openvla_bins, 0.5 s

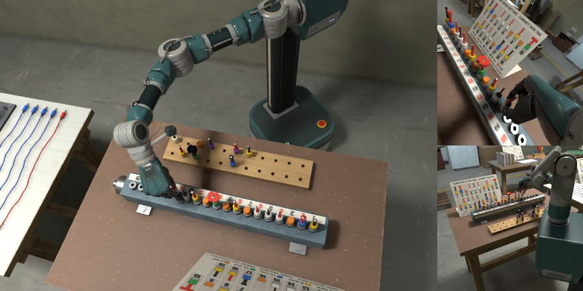R -136 132 1024, 29 41 86, 24 84 -49, 6, tips 16 31 124, 17 59 125, 6 45 63, -10 43 56, -22 41 51. Base. Camera 1874, -13 -47 -87

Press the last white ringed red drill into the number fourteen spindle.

128 134 132 128 128 128 0 128 128 128 128 129 129 128 128 128 128 128 128 128 128 128 128 128 128
